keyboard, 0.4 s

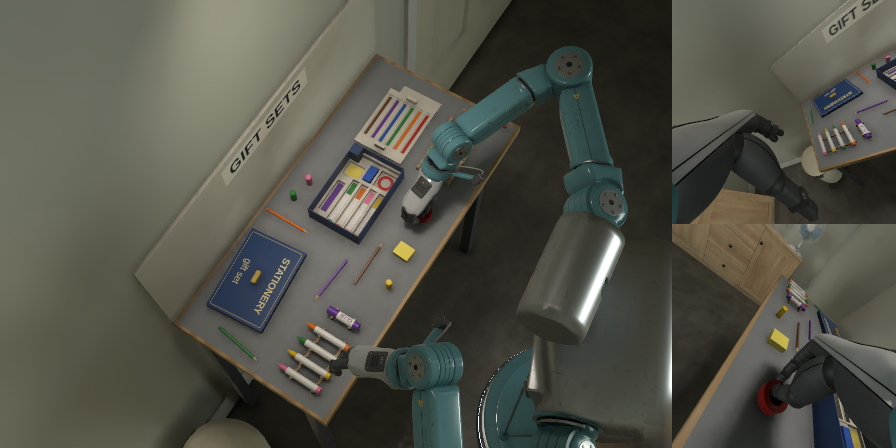R 70 1782 808, 0 100 0, -75 0 -66, 0, tips 15 39 124, 16 55 125, 6 43 71. L -35 1474 371, 0 100 0, 97 0 -23, 96, tips 15 12 123, 21 -106 124, 4 -106 125. Base. Camera 1799, -6 91 41, 100 7 0

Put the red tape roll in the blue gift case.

R> a10 r42 w10 e3 middle 0 0 -3
